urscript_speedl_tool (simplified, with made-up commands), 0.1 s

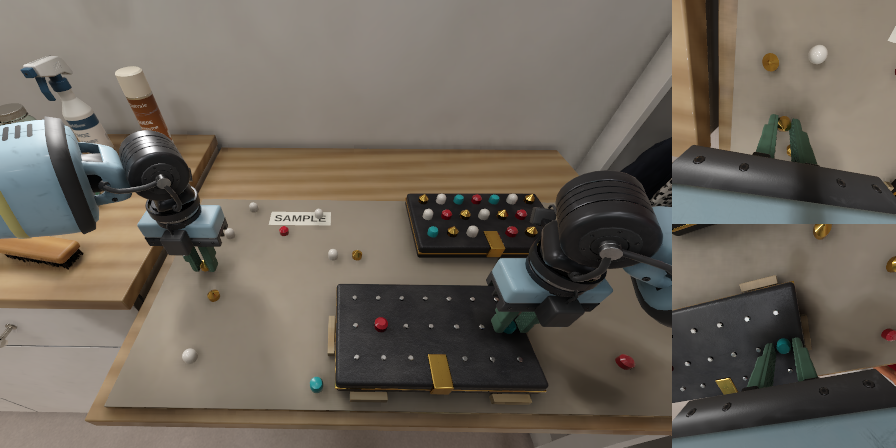R 251 413 204, 0 100 0, 100 0 0, 25. L -234 440 329, 0 100 0, 100 0 -1, 18. Base. Head 0 46. Camera 475, 0 72 70, 100 0 0

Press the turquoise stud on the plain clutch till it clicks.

right: speedl(in_tool([0.001, 0.001, -0.023, 0.00, 0.00, 0.00]), a=5)
right: rq_move(197)
left: speedl(in_tool([-0.031, 0.123, -0.160, 0.00, 0.00, 0.00]), a=5)
left: rq_move(255)
set_base([0.000, 0.000, 0.00])
set_head([0.00, 0.00])
